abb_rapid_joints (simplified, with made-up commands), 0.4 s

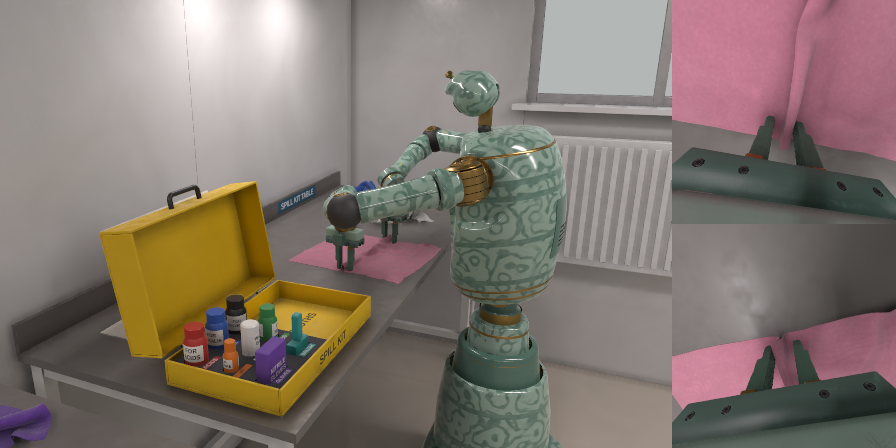R joints 103 35 -115 116 -121 81 -25, 417 -141 14, 0 0 -100, -99 11 0, 26. L joints 87 39 -94 109 107 -99 5, 451 158 14, 0 1 -100, -99 10 0, 27. Torso joints 288. Base. Camera -253 1681 667, 41 -86 -30, -90 -43 -1
T_ROB_R: MoveAbsJ [102.8,35.3,-114.6,115.9,-120.8,81.0,-25.2], v10, fine, tool0;
T_ROB_R: g_MoveTo 26.1;
T_ROB_L: MoveAbsJ [86.9,39.1,-94.1,108.9,107.0,-99.0,5.5], v10, fine, tool0;
T_ROB_L: g_MoveTo 27.3;
Set_torso [288.4];
Set_base [0.0,0.0,0.0];

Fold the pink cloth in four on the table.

T_ROB_R: MoveAbsJ [102.6,35.6,-114.8,116.4,-121.8,80.7,-24.0], v10, fine, tool0;
T_ROB_R: g_MoveTo 23.1;
T_ROB_L: MoveAbsJ [86.7,39.0,-94.2,108.9,106.7,-98.8,5.5], v10, fine, tool0;
T_ROB_L: g_MoveTo 23.3;
